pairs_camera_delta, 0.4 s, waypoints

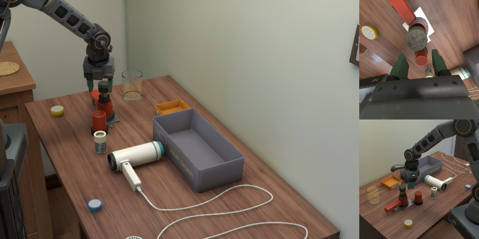R -267 -112 1667, -3 79 62, 100 2 1, 55. Base. Camera 919, 3 -86 -51

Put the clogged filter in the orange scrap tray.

position x=+4 y=-36 z=+25 rotation rx=+5.1 ry=+18.9 rz=+10.2 | base forward=+0 left=+0 turn_left=+0.0
